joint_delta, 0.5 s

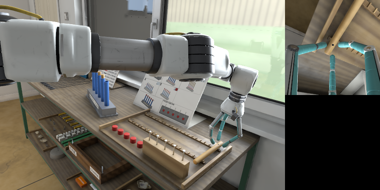R joints 89 65 -108 46 113 -72 -77, 536 -718 44, 9 13 -99, 59 79 16, 35, tips 0 -24 199, 21 12 200, -21 12 200. Torso joints 347. Base. Camera -264 -519 509, 93 16 -34, 18 -98 4

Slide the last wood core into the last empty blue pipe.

R485495504494504510497497t500503500i498499500m503498500 B500500500
